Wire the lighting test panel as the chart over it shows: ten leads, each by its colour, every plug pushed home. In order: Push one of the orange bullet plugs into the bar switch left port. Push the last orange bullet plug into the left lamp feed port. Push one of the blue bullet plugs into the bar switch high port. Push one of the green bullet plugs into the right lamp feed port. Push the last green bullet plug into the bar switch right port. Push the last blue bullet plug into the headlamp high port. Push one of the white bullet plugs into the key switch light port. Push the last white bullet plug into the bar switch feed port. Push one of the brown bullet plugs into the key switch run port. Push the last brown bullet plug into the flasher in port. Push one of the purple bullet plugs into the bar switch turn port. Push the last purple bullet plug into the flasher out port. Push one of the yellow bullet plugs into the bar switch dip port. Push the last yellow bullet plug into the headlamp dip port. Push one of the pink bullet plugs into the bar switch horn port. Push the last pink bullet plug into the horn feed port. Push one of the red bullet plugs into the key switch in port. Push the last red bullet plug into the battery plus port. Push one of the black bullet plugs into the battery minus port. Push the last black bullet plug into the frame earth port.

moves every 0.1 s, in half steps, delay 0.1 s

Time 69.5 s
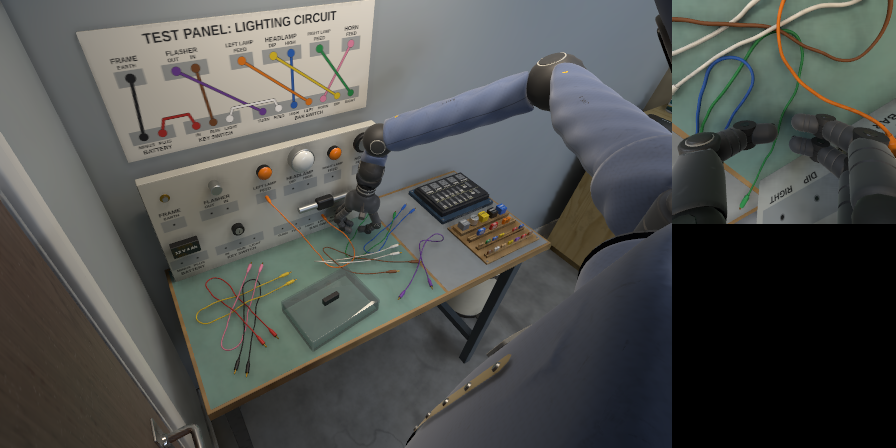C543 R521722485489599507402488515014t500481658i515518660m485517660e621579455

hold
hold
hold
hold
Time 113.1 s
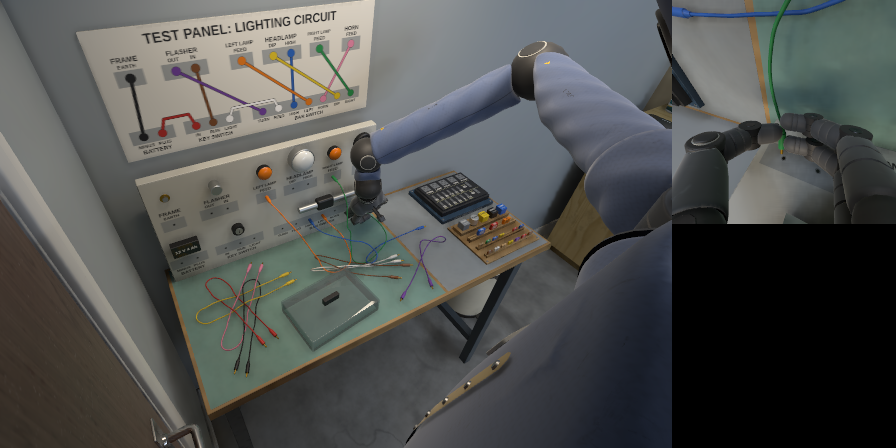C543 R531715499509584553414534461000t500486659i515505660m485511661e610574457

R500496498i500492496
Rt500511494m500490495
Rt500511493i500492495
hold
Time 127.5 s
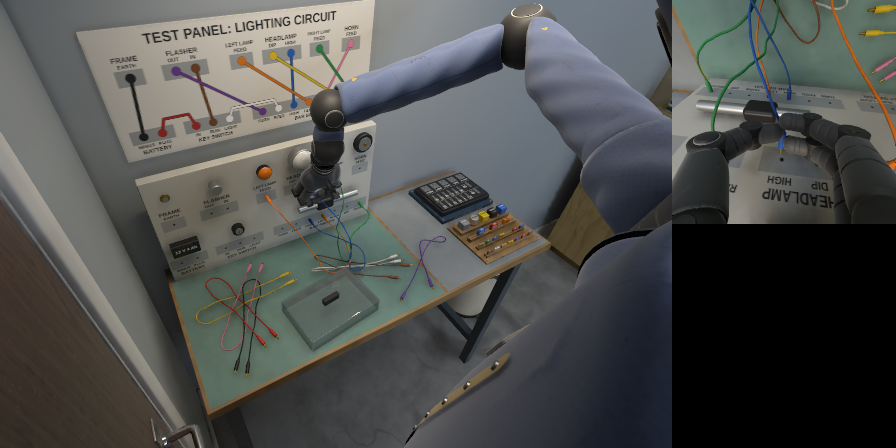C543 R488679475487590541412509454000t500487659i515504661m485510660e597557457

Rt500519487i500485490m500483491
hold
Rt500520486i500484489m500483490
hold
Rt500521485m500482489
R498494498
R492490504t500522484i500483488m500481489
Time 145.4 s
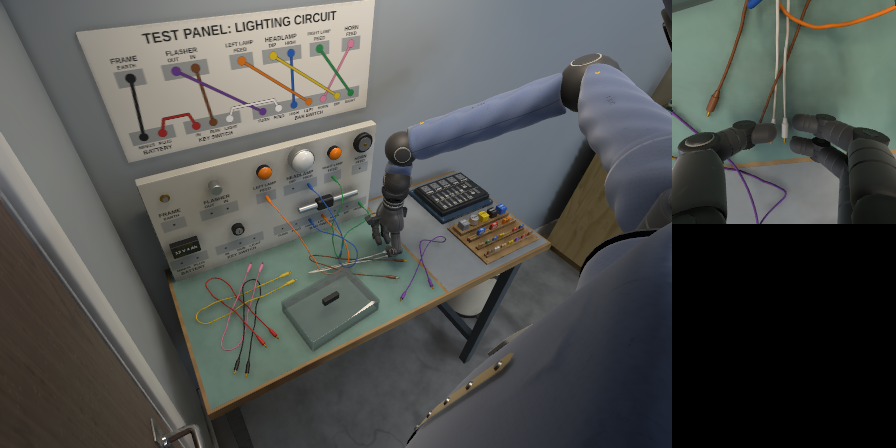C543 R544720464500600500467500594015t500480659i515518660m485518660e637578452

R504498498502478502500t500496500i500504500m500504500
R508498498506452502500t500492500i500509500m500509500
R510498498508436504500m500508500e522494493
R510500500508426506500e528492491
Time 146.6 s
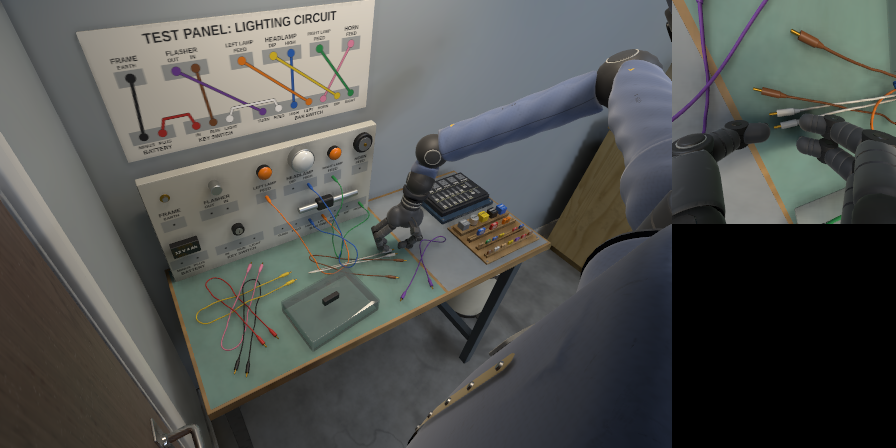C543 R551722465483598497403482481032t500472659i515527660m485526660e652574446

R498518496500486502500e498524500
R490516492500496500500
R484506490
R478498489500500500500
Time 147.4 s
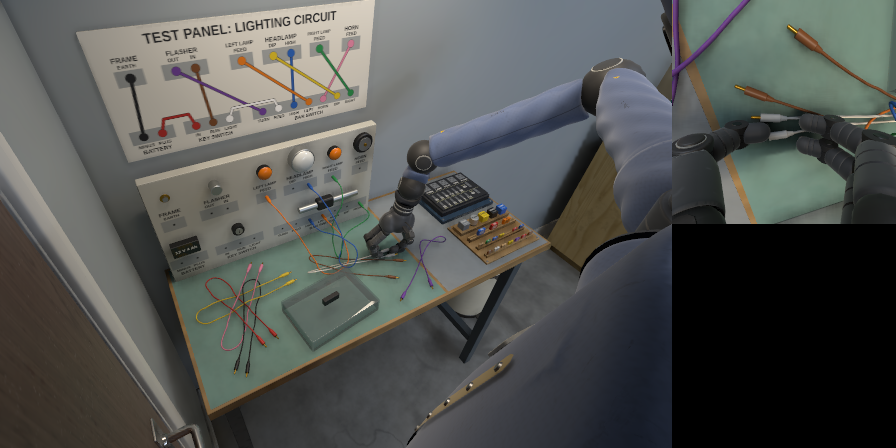C543 R543726463482598494406481471032t500472659i515527660m485526660e646579448

R472498513
R473498521
R475496527
R477494529e470500509
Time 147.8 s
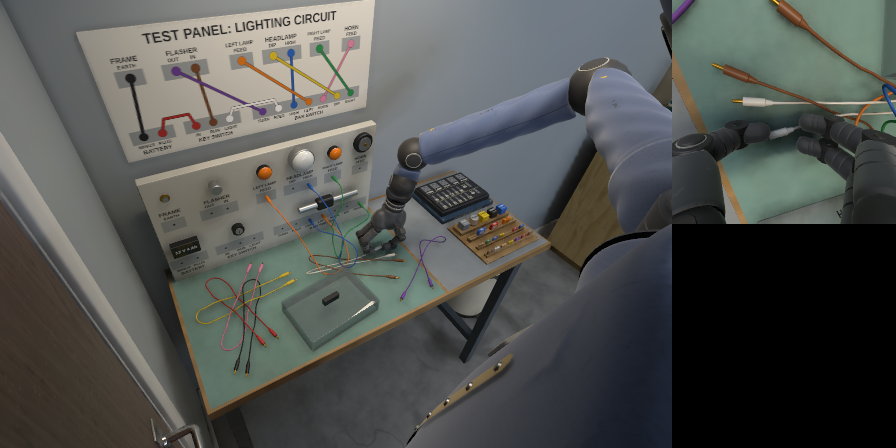C543 R538726467482598494406481471032t500472659i515527660m485526660e642580450

R487488520e480494507
R500482508
R520478489
R535476477
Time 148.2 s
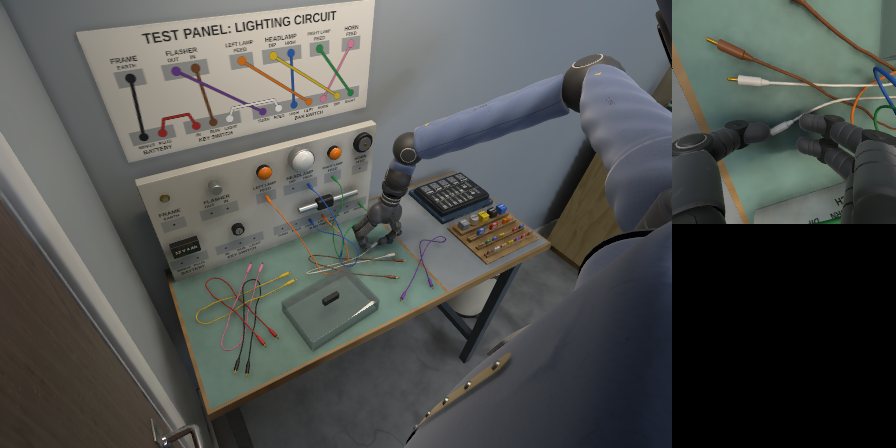C543 R536724471482598494406481471032t500472659i515527660m485526660e639578451

R555486463
R567494452
R565502452e561502474
R553506461e547502479
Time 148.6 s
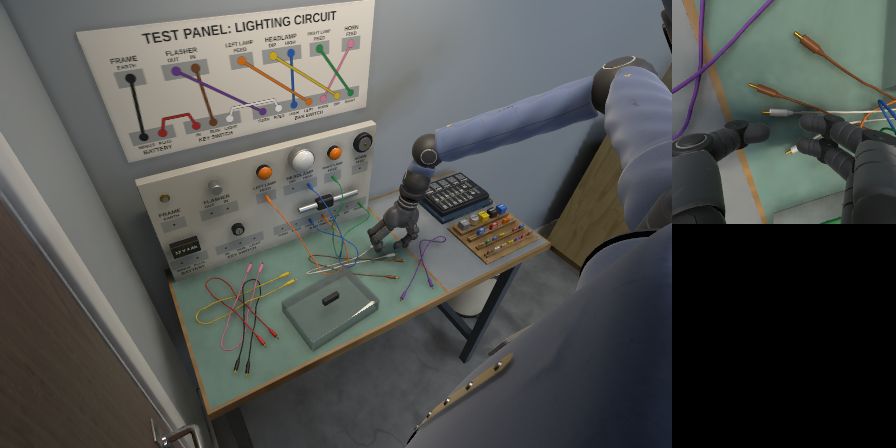C543 R549722463482598495406481471032t500472659i515527660m485526660e652577446

R527514475e518504492
R504520490
R486514492
R482506488
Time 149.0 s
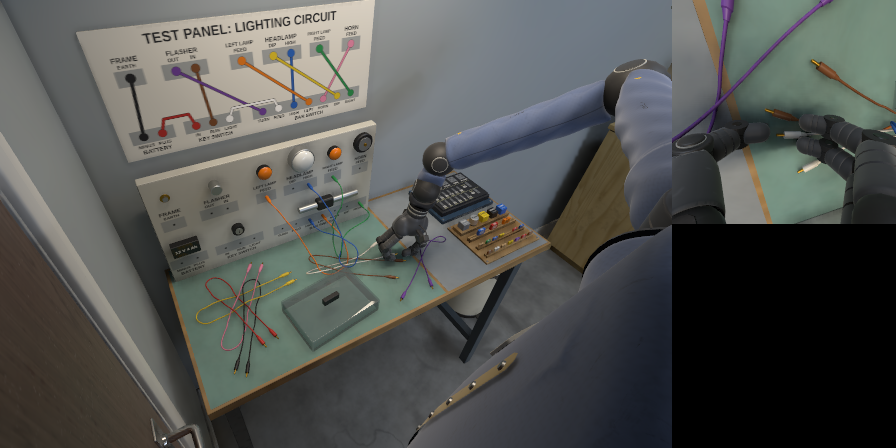C543 R553726458482598494406481471032t500472659i515527660m485526660e656578444

R478498491
R474496493
R472496497
R472498501
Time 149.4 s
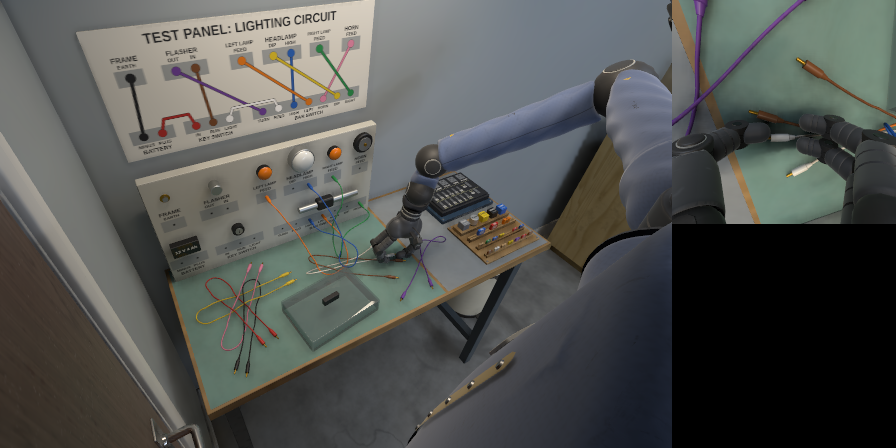C543 R548726457482598494406481471032t500472659i515527660m485526660e653579446

R474498507
R474496513
R480490513
R486482510
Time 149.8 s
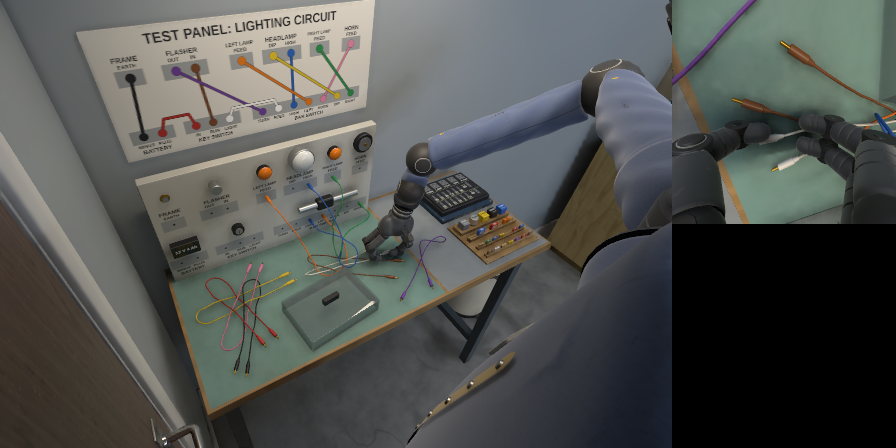C543 R543726460482598494406481471032t500472659i515527660m485526660e648580448

R494474506502506500500e496488502
R500470502502514498500t500505500i500495500m500496500
R498478512500538494500t500506500m500495500
R493488524500564490500i500495500
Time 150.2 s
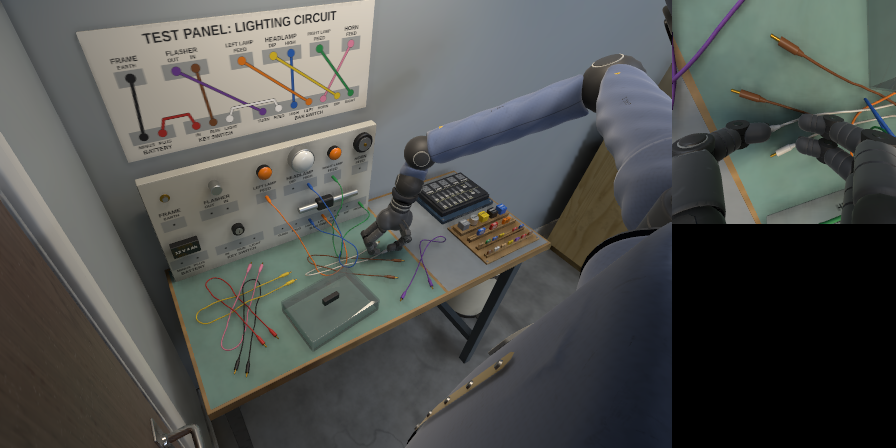C543 R542721463483599497402483485025t500476659i515523660m485523660e647577448

R487496530500576488500t500503500i500495500m500495500e460508513
R485498534498578486500t500502500i500496500m500496500e446506517
R487498534496578486500t500502500i500497500e442508517
R489498532496578488500t500500499i500498499e450516513
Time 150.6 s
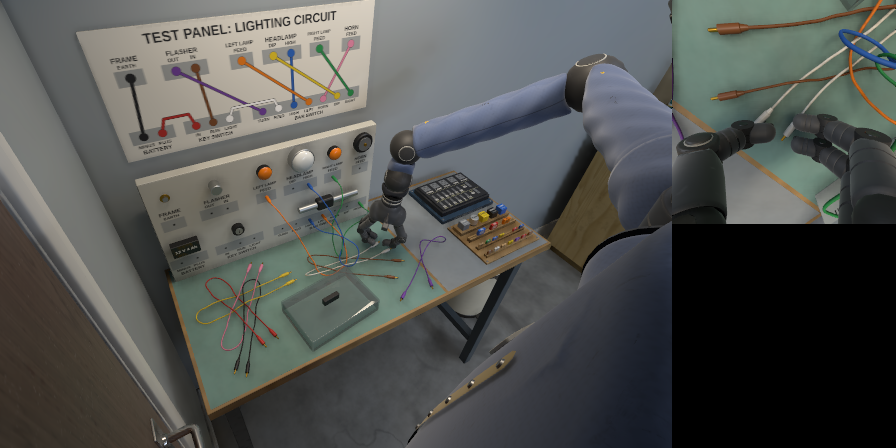C543 R539721470492600502407492536018t500479659i515519660m485519660e639578451

R491496528496568490500t500506496i500494497m500494497e454512511
R493496522494552492500t500501499i500498499m500499499
R494496512496530496500t500505498i500496498m500496498
Rt500498502i500503501m500503502
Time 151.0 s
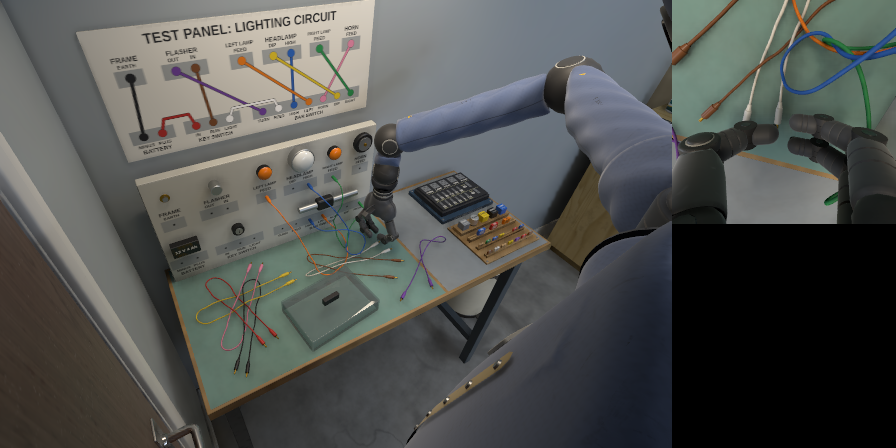C543 R538721476500600500434500575010t500482657i515515658m485516658e630580453

hold
R500496496t500498502i500503502m500504503
hold
hold
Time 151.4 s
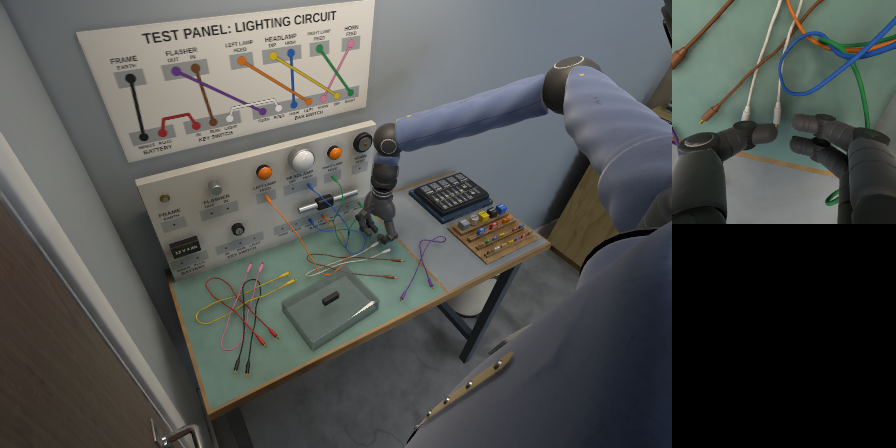C543 R538721476500600500434500575015t500481658i515518660m485519661e629580453

R498486494
R496474488
R491476480500504500500
R489486474m500499499
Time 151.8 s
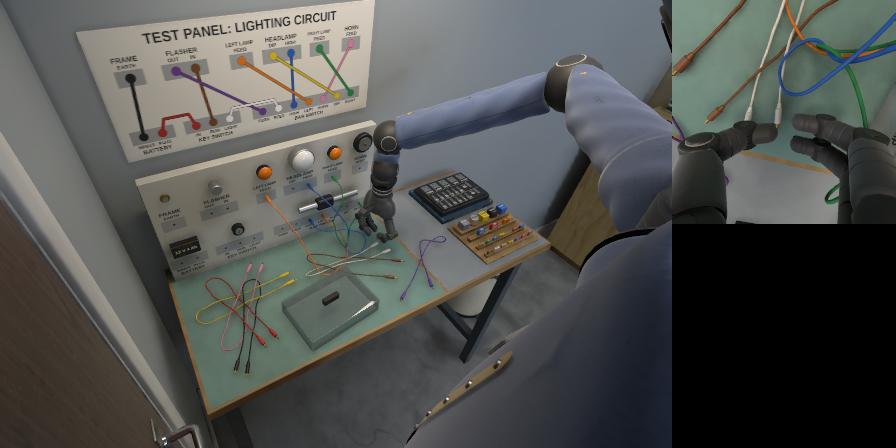C543 R537718475500600500435500576015t500481658i515518660m485519661e630579453

R491506476500504500500
R494524482
R496524490
R498516496
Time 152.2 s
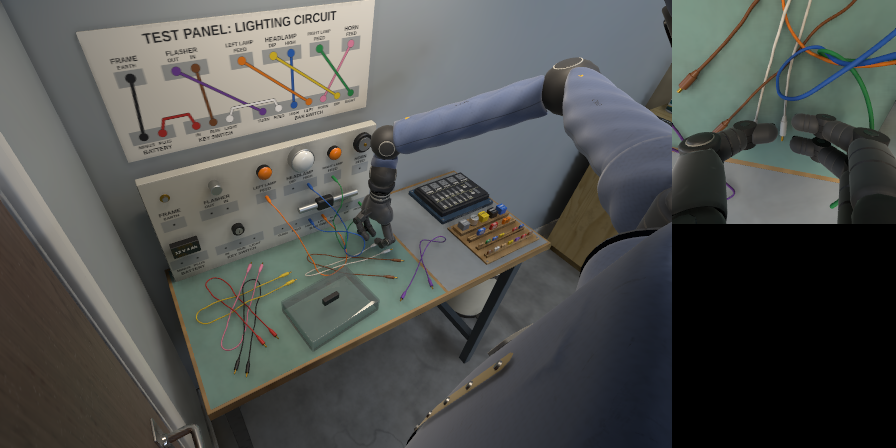C543 R535721471500600500437500577015t500481659i515518660m485518660e629582454

hold
hold
hold
hold
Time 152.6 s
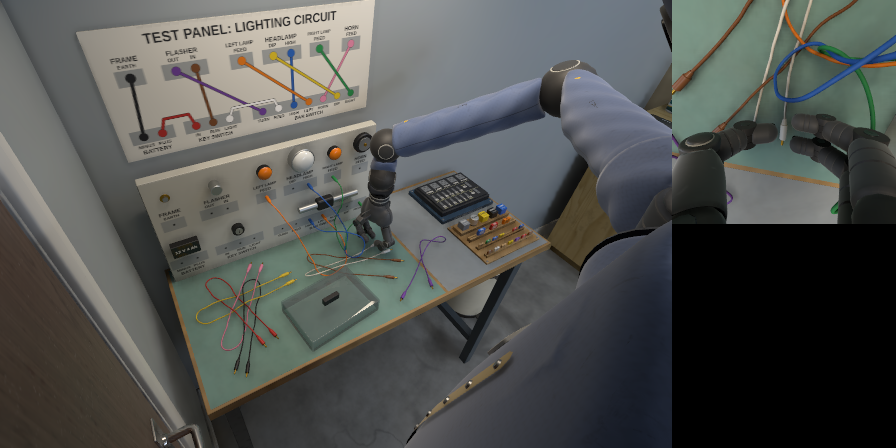C543 R535722471500600500437500577015t500481659i515518660m485518660e628582454

R498506496500502500500e488504502
R496516496500506500500e486508502
R498518496
R500518496
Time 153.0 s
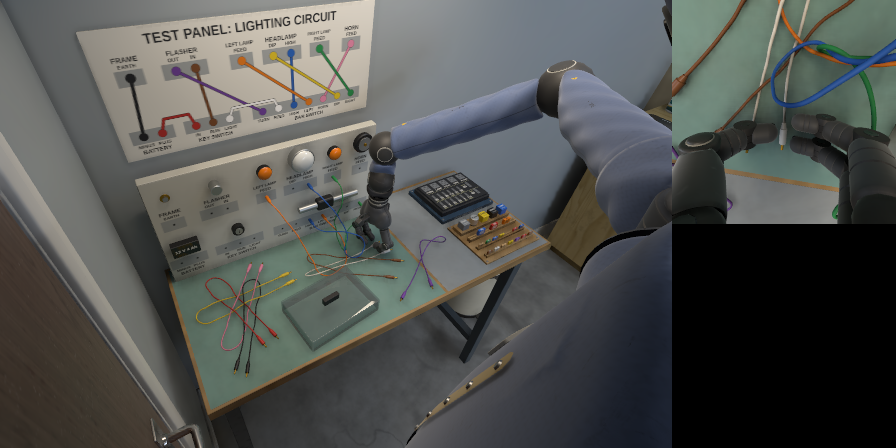C543 R534725471500600500439500579015t500481659i515518660m485518660e627583454

R500516496
R500510498
R500506498
hold
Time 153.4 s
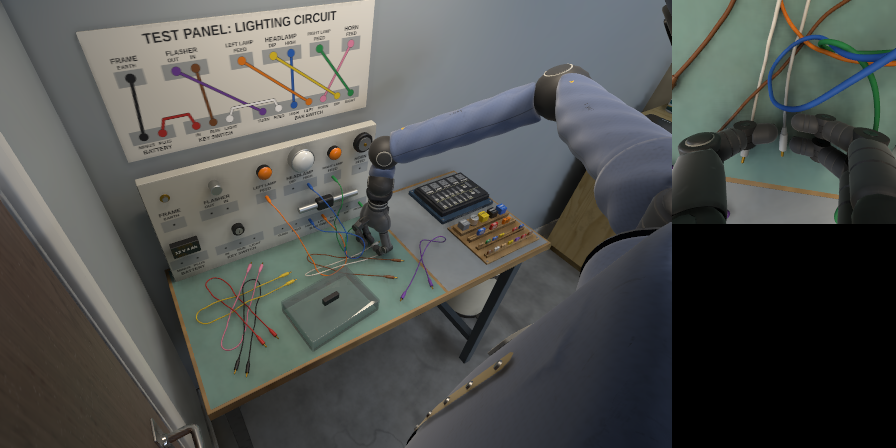C543 R534728471500600500439500579014t500481658i515518660m485518660e626585454

Rt500504500i500495500m500495500
hold
Rt500504501
Rt500503501i500496501m500496501
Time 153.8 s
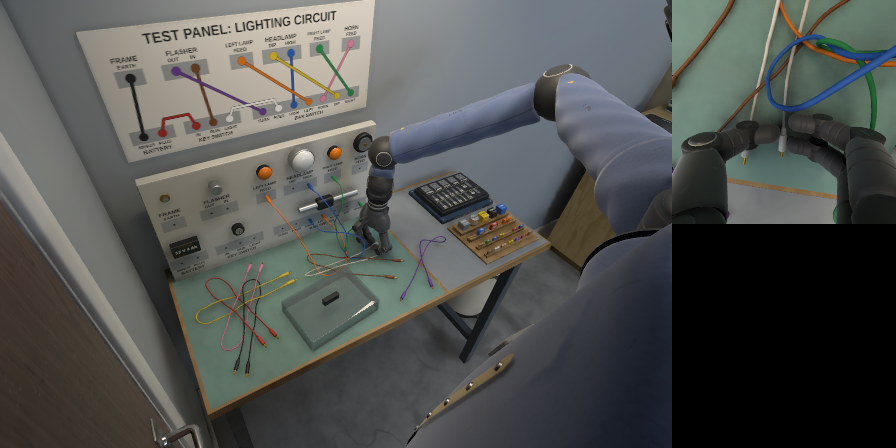C543 R534728471500600500439500579006t500485658i515513659m485514659e626585454

R502506496t500503501i500496501m500496501
Rt500500501i500496501m500499501
Rt500498500i500495500m500502500
Ri500495500
